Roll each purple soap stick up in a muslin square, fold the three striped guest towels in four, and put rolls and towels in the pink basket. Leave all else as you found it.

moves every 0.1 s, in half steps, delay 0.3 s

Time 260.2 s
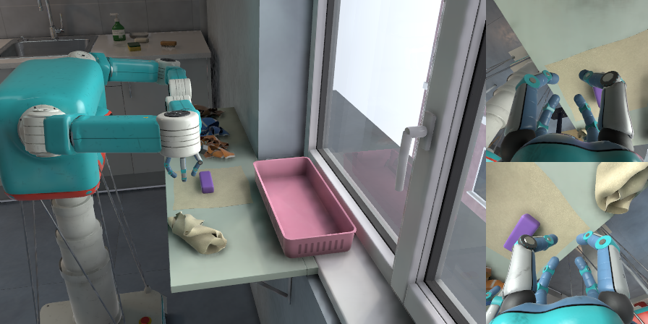C528 R453667545500600500401500486042t500472623i528500623m500528623r472500624e463601474 L448669590500600500585500552037t500529622i520500621m500479621r479500621e427621659

R485522495 L482518491500518500500
R482528496500498500500 L481524493500520500500
R482534496 L483530494500524500500
R484538496 L482534496500524500500
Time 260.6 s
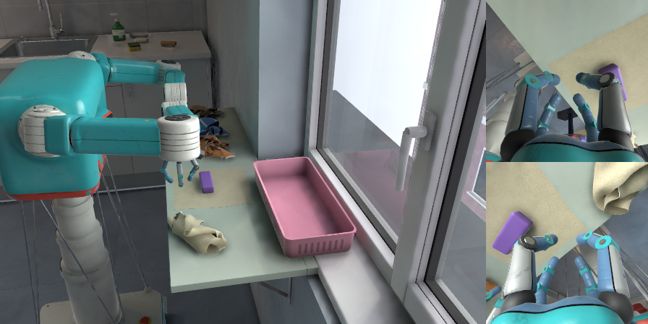C528 R450672543500600500401500484042t500472623i528500623m500528623r472500624e463604473 L445672588500600500592500540041t500528623i526500623m500474622r474500623e427623658

R484538496 L484536496498522499500
R486530497 L486528497498518499500
R491520500 L489518499500512500500
R494510499 L494508499500506500500
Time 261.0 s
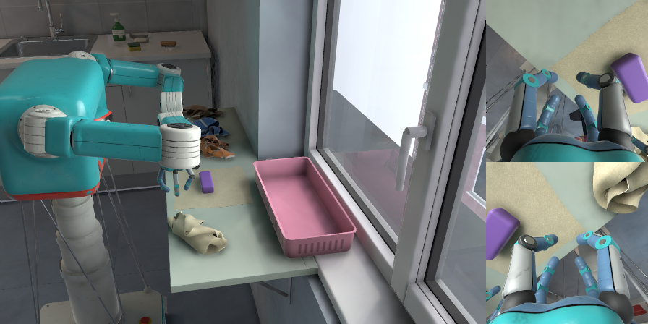C528 R446680542500600500401500483042t500472623i528500623m500528623r472500624e463610474 L441680587500600500597500523043t500528623i528500623m500472623r473500623e426627658

L498500499500502500500
hold
hold
R502504501 L501504498
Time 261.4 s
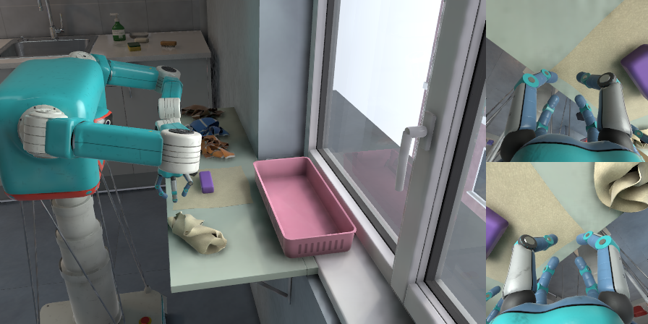C528 R445683542500600500401500483042t500472623i528500623m500528623r472500624e463612474 L440683587500600500599500517043t500528623i528500623m500472623r473500623e426628658

R504510500 L502510496
R504516500 L503516495
R502520501 L504518496
R500518500 L502516496
R500512500 L499512497
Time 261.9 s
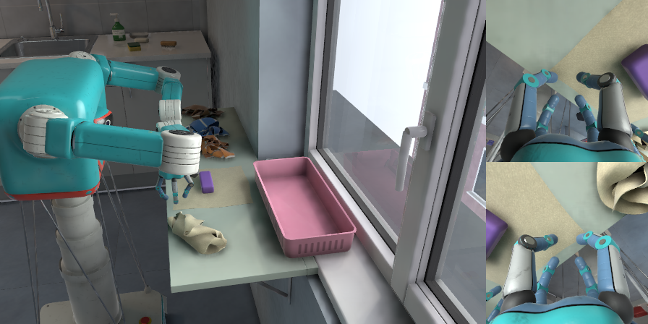C528 R446686542500600500401500483042t500472623i528500623m500528623r472500624e463613474 L441685586500600500599500517043t500528623i528500623m500472623r473500623e426630657

R500506500 L498508499
R498504499 L498504499
hold
Rr499500500
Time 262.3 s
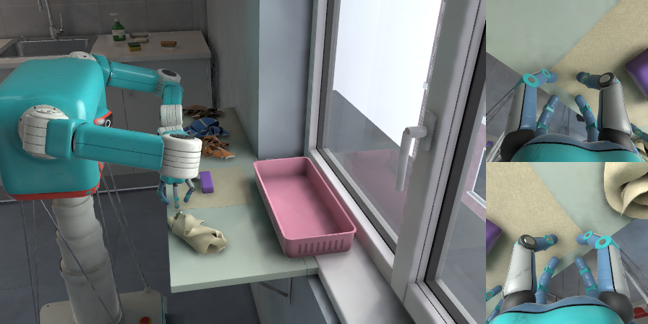C528 R446689543500600500401500483042t500472623i528500623m500528623r473500623e462616475 L441689586500600500599500517043t500528623i528500623m500472623r473500623e426631656

hold
hold
R499502502t500505500i495500500m500495500r504500500 Lt500495500i495500500m500504500r504500500
R498502504 L500500496
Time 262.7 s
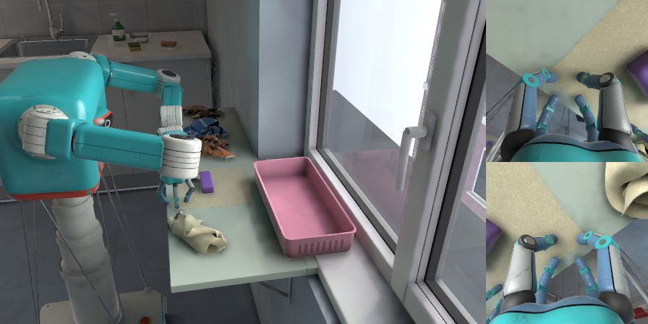C528 R446689543500600500401500483042t500472623i528500623m500528623r473500623e462616475 L441689586500600500599500517043t500528623i528500623m500472623r473500623e426632656

R498502504m500495500 L501500494r504500500
R498502504t500505500i496500500m500495500r504500500 L500498496t500495500i495500500m500504500r504500500
R497502505i496500500m500495500 L500498496i496500500m500504500r504500500
R497502505t500504500i496500500m500495500r504500501 L500498496t500495500i496500500m500504500r504500500
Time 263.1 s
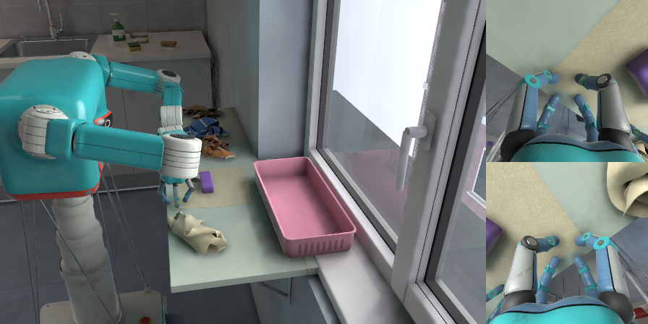C528 R446689543500600500401500483034t500477623i523500623m500524623r476500623e462616475 L441689585500600500599500517035t500524623i523500623m500475623r476500623e426632655

R496502504t500504500i496500500m500495500r503500501 L500498496t500495500i496500500m500504500r504500500
R496502504t500504501i496500501m500495500r503500501 L500498496t500495500i496500500m500504500r504500500
R498502504t500504500i496500500m500495500r504500500 L499498493t500495500i496500500m500504500r505500500
R498502504t500504500i496500500m500495500r504500500 L499498493t500495500i495500500m500504500r505500500
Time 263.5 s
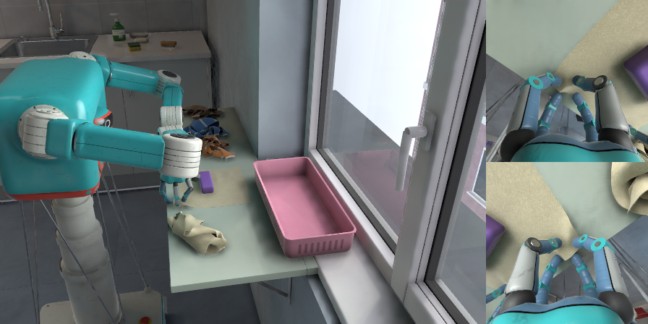C528 R446689544500600500401500483024t500481623i519500623m500518623r481500623e462616476 L442689584500600500599500517026t500519623i519500623m500480623r480500623e426632654

R496502504t500505500i495500500m500495500r504500500 L500498496t500495500i495500500m500504500r505500500
R496502504m500495500r504500500 L500498496t500495500i495500500m500504500r505500500
R497502505t500504500i496500500m500495500r504500500 L500500496t500495500i495500500m500505500r505500500
Rt500504500i496500500m500495500r504500500 L500500496t500494500i495500500m500505500r505500500
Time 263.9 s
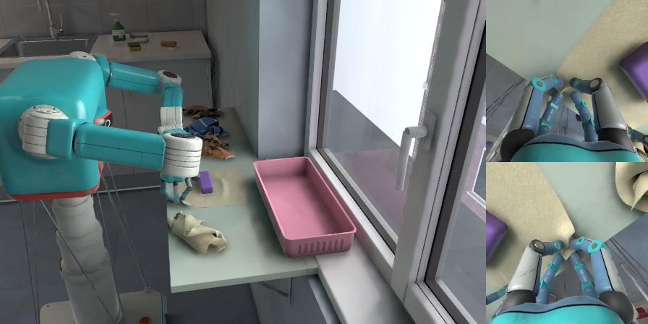C528 R446689546500600500401500483013t500487623i515500623m500513623r485500623e463616478 L442689583500600500599500517017t500514623i515500623m500484623r485500623e427632653

Rt500504500i496500500m500495500r504500500 Lt500494500i494500500m500506500r505500500
R497502501t500505500i496500500m500495499r504500500 L498500499t500497499i494500499m500507499r506500499
Rt500501500i495500500m500494500r505500500 Lt500499499i493500499m500508499r506500499
Ri494500500m500492502r505500500 Li492500499m500509498r507500499
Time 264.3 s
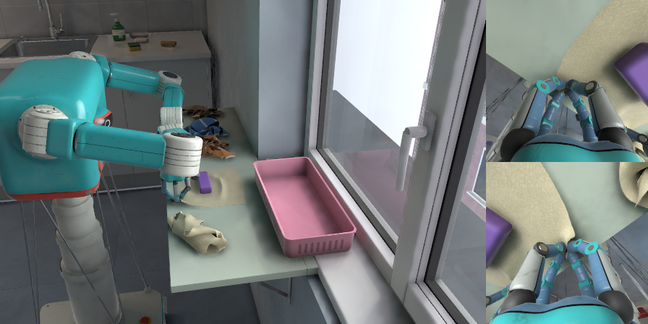C528 R446689546500600500401500483005t500490623i511500623m500509624r488500623e463616478 L442689582500600500599500517010t500509624i511500624m500486624r489500624e427632652

Rt500500499i495500499m500492501r506500499 Li497500499m500507498r507500499
Ri499500499m500496499r508500499 Lm500504498r508500501
Rm500500496r510500500 Lt500495498i492500496m500509496r510500499
R496506498t500507497i491500496m500492495r513500496 L497500501t500486493i479500488m500522488r518500488
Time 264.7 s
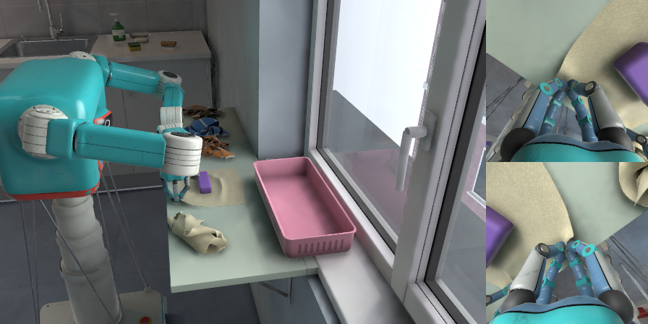C528 R446688546500600500401500483003t500489625i509500625m500505627r489500625e463616478 L442688582500600500599500517010t500510624i509500625m500487626r492500625e427632652

R493500496t500514492i479500488m500475487r522500485 L493498501t500478486i468500477m500532477r527500475
R487494494t500521487i470500478m500463476r530500474 L487490500t500474482i464500471m500537471r532500469
R482484496t500523484i467500473m500458470r533500469e502486505 L481482497m500535472r531500471
R478478496i469500474m500459469r533500471 L477480497t500476483
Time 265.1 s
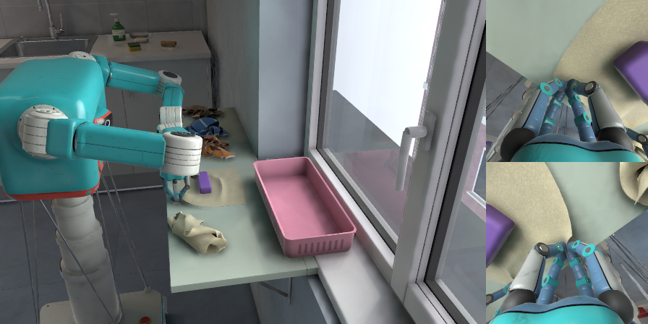C528 R445688547500600500401500483002t500491624i508500624m500506627r492500626e463616478 L441688582500600500599500517007t500510624i509500625m500490625r495500625e427632652

R478480496i472500476 L476480495t500477484i466500472m500529476r532500472
R476482495t500518487m500459468 L475482496
R473482496 L475482496
R479480496 L480482499
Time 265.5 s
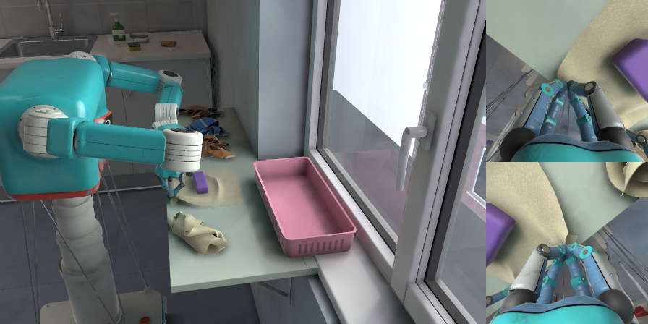C528 R441685546500600500401500483000t500495621i503500622m500505627r492500625e463613479 L437685581500600500599500517000t500508623i507500624m500495622r494500624e428631653

R487480498 L487480498
R497478501 L496476498
R506474501 L506474501
R509476500 L510476503
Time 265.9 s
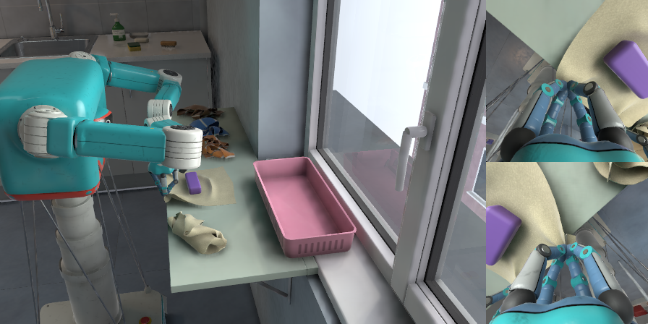C528 R437681545500600500401500483000t500494622i504500622m500505627r492500625e463611479 L433681580500600500599500517000t500508623i507500624m500495622r494500624e428630652

R508482502 L508482502
R504488502 L504488500
hold
hold
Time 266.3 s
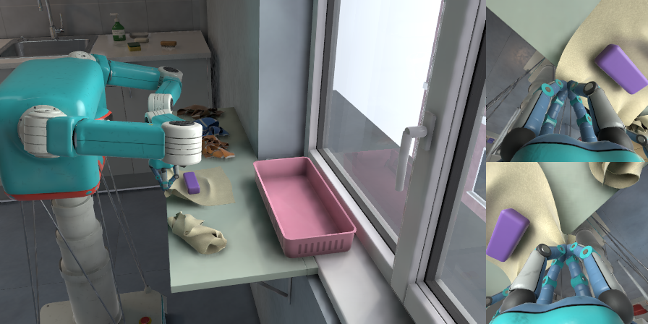C528 R439677545500600500401500483000t500494622i504500622m500505627r492500625e463608479 L435676581500600500599500517000t500508623i507500624m500495622r494500624e429627653

hold
hold
R506494501 L502494501
R513488502499500502500 L508490502499500502500
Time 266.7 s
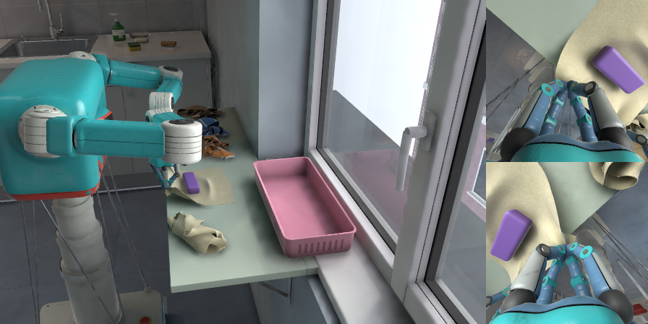C528 R439676545500600500401500483000t500494622i504500622m500505627r492500625e463608478 L435676581500600500599500517000t500508623i507500624m500495622r494500624e429627653

R518482504 L513488502501500503500
R522480504500500504500 L514486503500500504500
R523478503500500504500 L516484504
R522478504498500504500 L518484504498500504500
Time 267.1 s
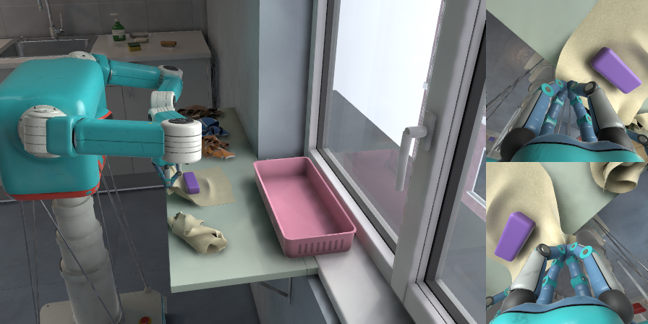C528 R442674546499600500401499483000t500494622i504500622m500505627r492500625e463607478 L437675581499600500599501517000t500508623i507500624m500495622r494500624e429626653

R524482505497500505500 L519486503499500506500
R526484506499500506500 L521488504499500506500
R529486505499500506500 L523490503499500506500
R529490505499500506500 L524490505499500506500
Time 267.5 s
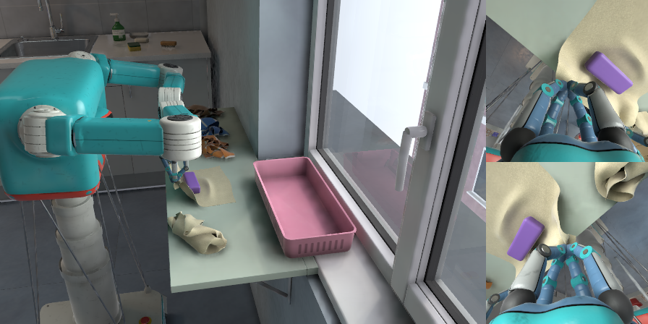C528 R447670547495600499402495483000t500494622i504500622m500505627r492500625e463605477 L441672582494600499598506517000t500508623i507500624m500495622r494500624e430624653

R529494505499500506500 L524492505499500506500
R530496504498500508500 L525496504499500506500
R529498505498500508500 L528500503498500508500
R530502506500500509500 L527502504497500510500
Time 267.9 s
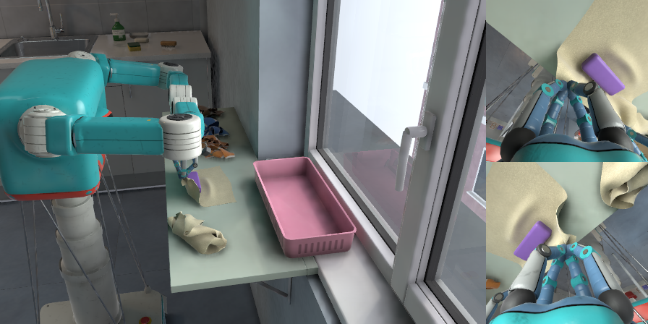C528 R454669548490599498402489483000t500494622i504500622m500505627r492500625e463605477 L446670583489599498598511517000t500508623i507500624m500495622r494500624e430623653

R529506505499500511500 L525504504497500510500
R527508504497502510500 L525506504500500509500
R527512504497500510500 L525510504500500509500
R525516504497500510500 L522512504497500510500
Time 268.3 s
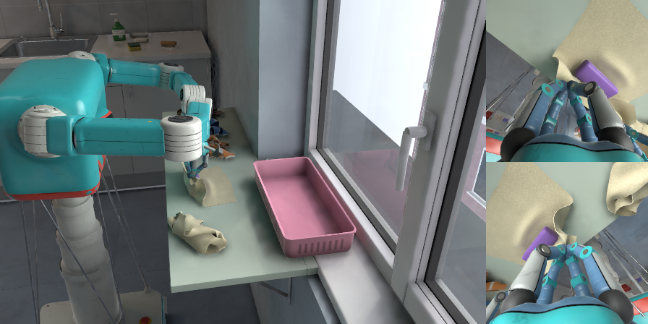C528 R461670549482598497403482483000t500494622i504500622m500505627r492500625e463607479 L452671584482598497597518516000t500508623i507500624m500495622r494500624e431623651

R522518504498500508500 L521514504497500510500
R521520504500500509500 L519516503498500508500
R517522502500500509500 L515518501498500508500
R513524502498500508500 L514520503498500508500
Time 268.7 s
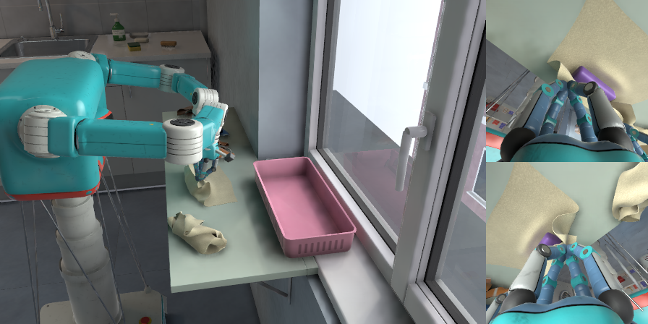C528 R467674550475597495405474484000t500494622i504500622m500505627r492500625e463610483 L458674585474596495595526516000t500508623i507500624m500495622r494500624e432624648

R508526502497500505500 L512520504499500506500
R506528501497500505500 L508520502500500504500
R502528501e497516514 L506522501
R497526501e497512505 L504524500499500502500
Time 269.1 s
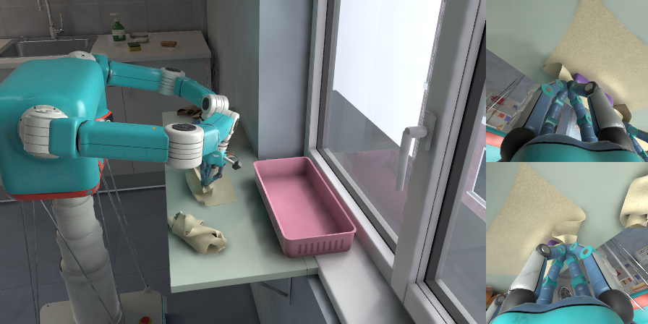C528 R470679551468595494407468484000t500495622i504500623m500505627r492500625e463615486 L461679585468595494593532516000t500508623i507500624m500495622r494500624e432626644

R496522498500500500500e498512504 L502520501
R497520496e498510499 L502524501
hold
L499514502
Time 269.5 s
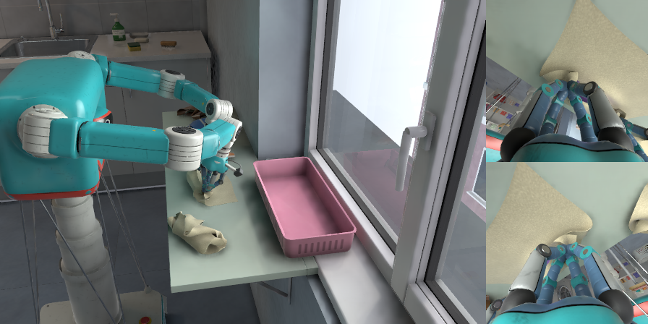C528 R470684551467594494407466484000t500495622i504500623m500505627r492500625e462617488 L462682585466594494593534515000t500508623i507500624m500495622r494500624e432627643

hold
hold
R500506496m500460469r532500472 L498506508i468500473m500527478r531500474
R502504492t500511492i480500484m500471480r523500481 L499504511t500484489i477500482m500518486r522500483
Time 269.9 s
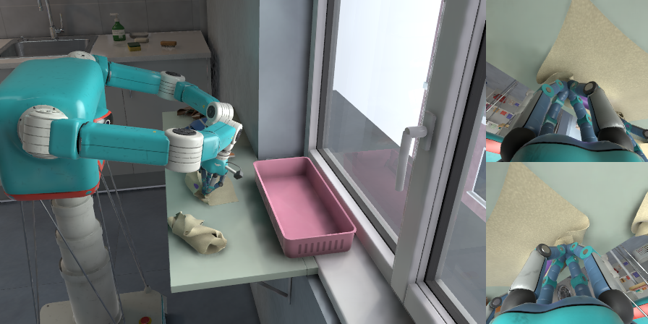C528 R470685551466594495407466484000t500494622i505500623m500505627r492500625e462618488 L462684585466594493593534515000t500509624i506500624m500496622r494500624e432629642

R503504490t500496499i500500496m500494492r503500493 L500504513t500500496i498500494m500499497r502500495
R504502488t500485501i515500500m500515496r488500498 L500504513t500511499i513500499m500484501r487500499
R505502489t500484502i516500501m500521497r487500499 L499502515t500513500i516500500m500481502r484500500
R504498491m500521495r486500500 L501498512t500512501i516500501m500482503r483500501
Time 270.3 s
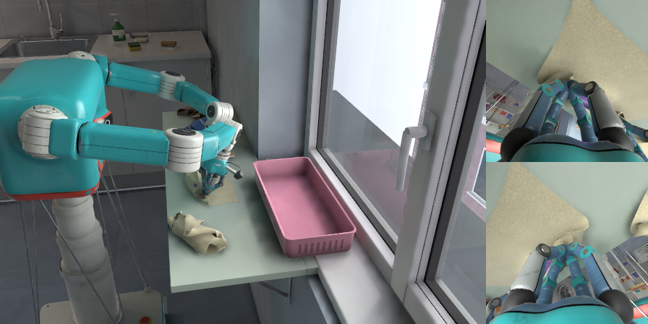C528 R470685550466594495407466484000t500493621i505500622m500505627r491500624e462618487 L462684586466594493593534515001t500510623i507500624m500496621r493500623e432629643

R502494492t500495501m500512499r488500501 L501494507t500505501i509500501m500491502r491500501
R501494494500500500500m500503499r490500500 L499494506t500501500i503500500m500497501r497500501
R503494495m500499502r493500501 L499494506
R503494495i501500500m500498501r496500501 L499494506
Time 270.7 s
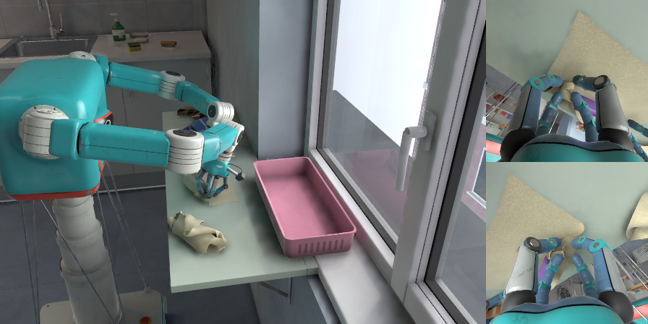C528 R471686548466594494407466484032t500478623i520500623m500523622r478500622e463618486 L463685588466594494593534516031t500522623i522500623m500478623r478500623e432629644

Rr499500501 L500496504m500501500r501500500
Rr504500500
Rr506500500
hold
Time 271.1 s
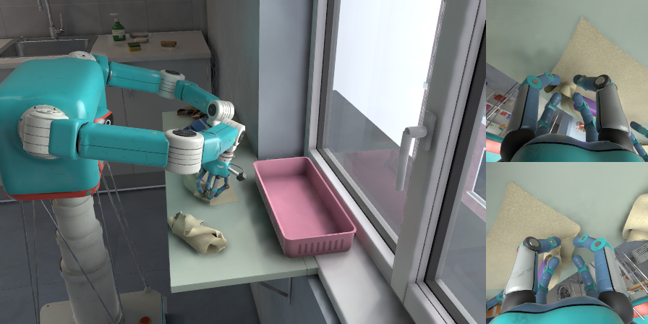C528 R472685547466594494407466484031t500478623i521500623m500523623r472500623e463618485 L463684590466594494593534515031t500522623i522500623m500478623r478500623e431628645

hold
hold
R501488498502500496500t500498500i502500500m500501500r499500500 L500488500502500496500t500502500i501500500m500498500r498500500
R505478498502500492500t500494500i506500500m500505500r494500500 L503476504501500494500t500506500i506500500m500494500r494500500
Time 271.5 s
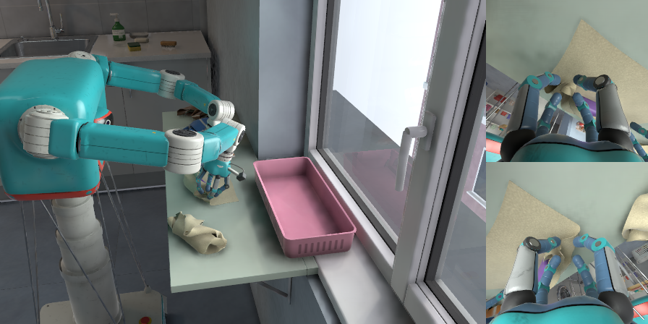C528 R472685547466594494407466484031t500478623i522500623m500522623r478500623e463618485 L463684590466594494593534516030t500522623i522500623m500478623r478500623e431628645

R510468498501500489500 L508466506501500489500
R512464499502500487500 L513462506503500486500
R520464501504500484500r498500500 L520464505504500484500i502500500
R526470502504500482500 L526470506504500484500
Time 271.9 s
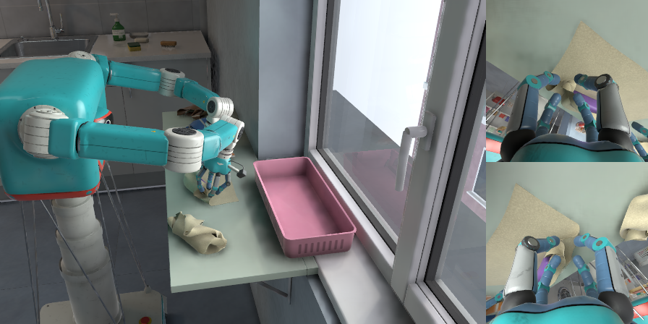C528 R473681547471596495406471484038t500474623i525500623m500525623r474500623e463615483 L464680591471595495594530516039t500526623i526500623m500475623r474500623e432626647

R530476506503500481500m500501500 L532478507503500481500
R536480509503500481500 L537484507504500479500
R537482512504500479500e502480510 L537486507504500479500
R536482509504500479500 L537486507503500481500
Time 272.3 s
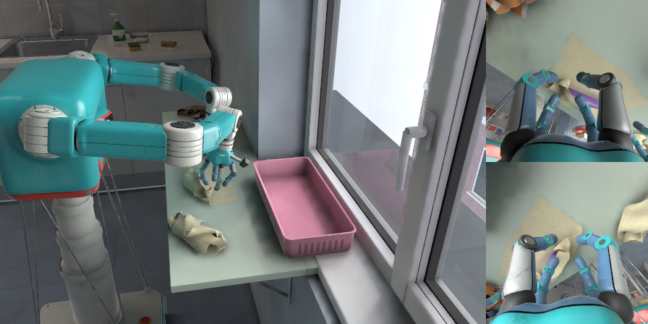C528 R479675547484599497403484483042t500472623i527500623m500527623r472500623e463610482 L471674592484599497597517516042t500528623i528500623m500473623r472500623e432621648

R528484507504500484500 L529488505503500486500
R518490504503500490500 L518492504501500489500
L510494503501500494500
R502496501 L502496501
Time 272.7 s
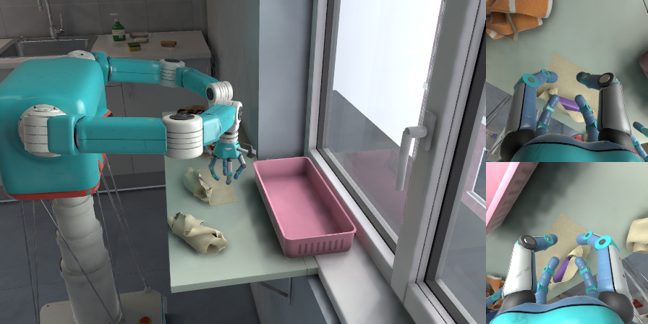C528 R487672550498600500401498483042t500472623i528500623m500528623r472500623e464606483 L479671594497600500599503517042t500528623i528500623m500473623r472500623e433618648

hold
hold
hold
hold
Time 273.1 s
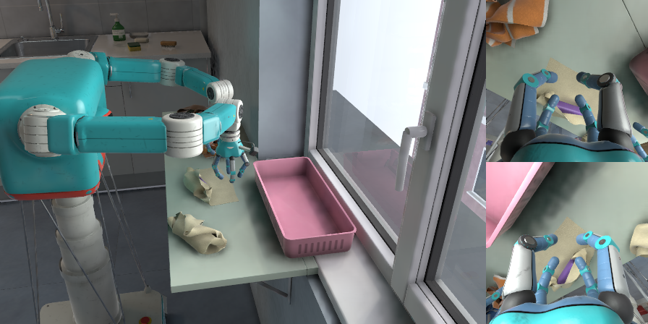C528 R489671550500600500401500483042t500472623i528500623m500528623r472500623e464606483 L480671594500600500599500517042t500528623i528500623m500473623r472500623e433617648

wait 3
R489496508500498496500t500492500i508500500m500508500r492500500 L496494504
R480494517501494494500t500491500i509500500m500509500r491500500 L495492511
R474492525502490492500 L493490519
R469490531502486492500 L491488522
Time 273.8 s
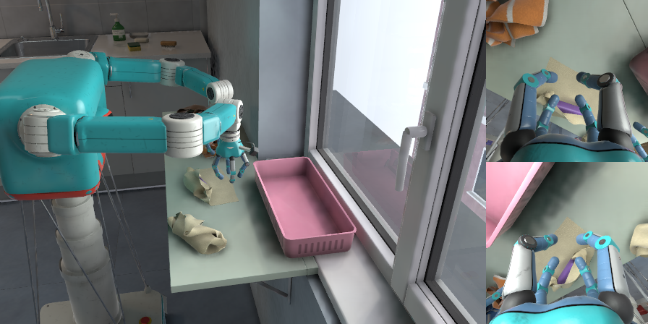C528 R488671551501600500402501482044t500471623i529500623m500529623r471500623e464606483 L480671594500600500599500517042t500528623i528500623m500473623r472500623e433617649

R465490534503486490500 L490488524
R465490534503486490500 L492488525
R465490534503486490500 L493488523
R465492534504486491500 L493486523
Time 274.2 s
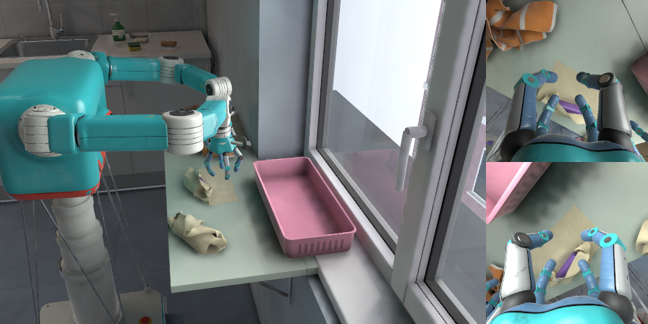C528 R482670557507600502404507473060t500463623i536500623m500536623r464500623e464605486 L479669599500600500599500517042t500528623i528500623m500473623r472500623e431616653

R464492531504486491500e499492520 L490488524
R466494523504486488500e499490515 L489488526
R464502509505488485500e500494496 L489490526
R463510493509488482500 L492490525
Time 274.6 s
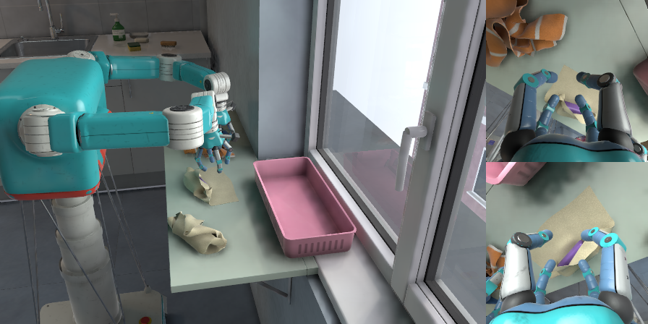C528 R475669565514599506408515463060t500463623i536500623m500537623r464500623e463603490 L477667604500600500599500517042t500528623i528500623m500473623r472500623e429615658

R463514484510488480500 L491492522
R464516482510490480500 L491494522
R473518487507492486500 L492494521
R482520491504496491500 L494494513
